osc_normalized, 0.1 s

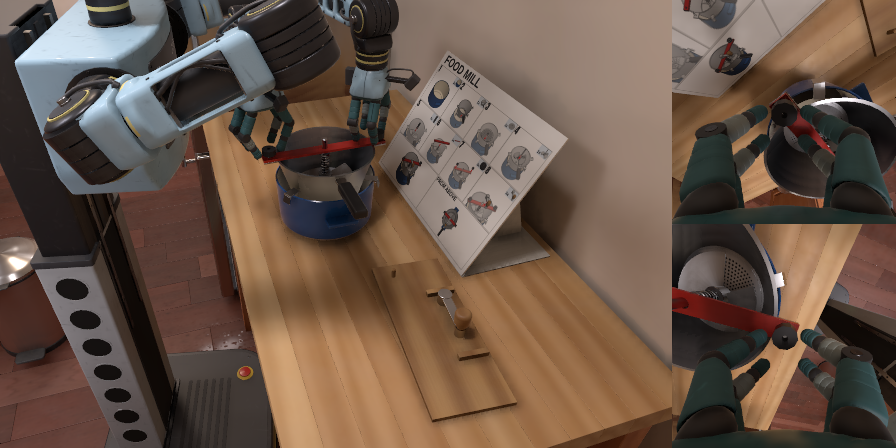R 262 43 183, 0 0 -100, -86 -50 0, 34, tips 19 -25 131, 19 25 131, -19 24 131, -19 -24 131. L 468 83 181, 0 0 -100, -43 -90 0, 33, tips 19 24 131, 19 -25 131, -19 -24 131, -19 24 131. Base. Camera 319 -849 680, 7 79 -61, 100 -9 0

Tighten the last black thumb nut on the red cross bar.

[-0.013, -0.023, 0.000, 0.000, 0.002, 0.354, 0.41, 0.000, 0.000, 0.000, 0.000, 0.000, 0.000, 0.000, 0.000, 0.000, 0.000, 0.000, 0.000, 0.001, -0.025, 0.002, 0.000, -0.007, 0.335, 0.41, 0.000, 0.000, 0.000, 0.000, 0.000, 0.000, 0.000, 0.000, 0.000, 0.000, 0.000, 0.000, 0.000, 0.000, 0.000]
